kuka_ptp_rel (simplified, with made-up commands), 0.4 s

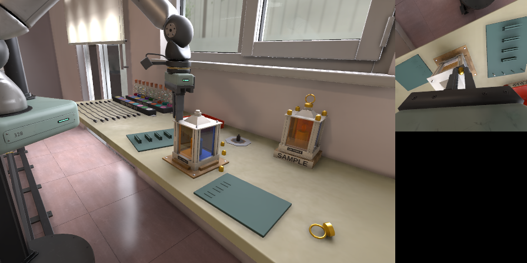R joints -57 41 -50 107 41 51 127, 507 171 889, 1 0 -100, -65 76 0, 14. Torso joints 498. Base. Camera 715 -400 1052, -23 91 -33, 96 26 5

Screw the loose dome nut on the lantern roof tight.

PTP_REL {A1 -0.69, A2 0.65, A3 -1.15, A4 -0.20, A5 0.97, A6 0.84, A7 6.18}
GRIP(0.0)
